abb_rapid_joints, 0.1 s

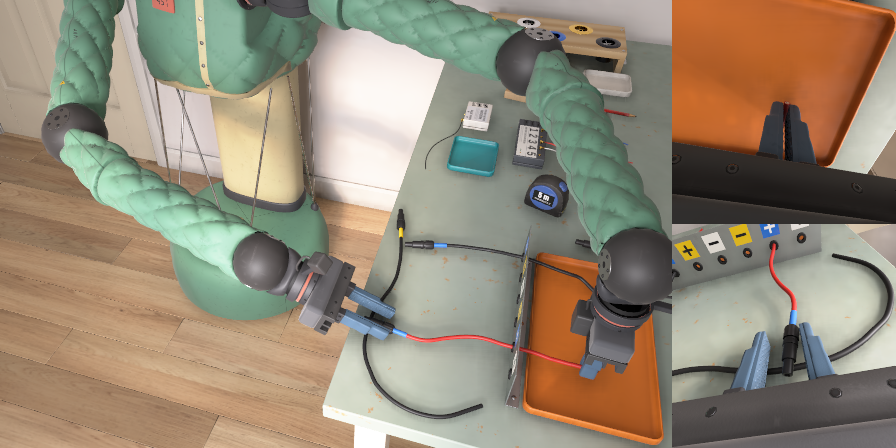R joints 71 -21 -83 55 -74 28 -43, 699 656 16, -6 93 -36, 100 6 0, 32. L joints 76 78 -73 62 85 -92 73, 690 955 36, 0 0 -100, 100 0 0, 4. Torso joints 519. Camera 1258 791 761, -68 -26 -69, -35 94 -1
T_ROB_R: MoveAbsJ [70.5,-20.7,-82.8,55.2,-73.8,28.5,-42.9], vmax, fine, tool0;
T_ROB_R: g_MoveTo 32.1;
T_ROB_L: MoveAbsJ [76.1,78.1,-72.7,61.5,85.4,-91.5,72.9], vmax, fine, tool0;
T_ROB_L: g_MoveTo 4.4;
Set_torso [518.9];

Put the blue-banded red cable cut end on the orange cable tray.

T_ROB_R: MoveAbsJ [70.5,-20.7,-82.8,55.1,-73.8,28.5,-43.0], vmax, fine, tool0;
T_ROB_L: g_MoveTo 0.0;
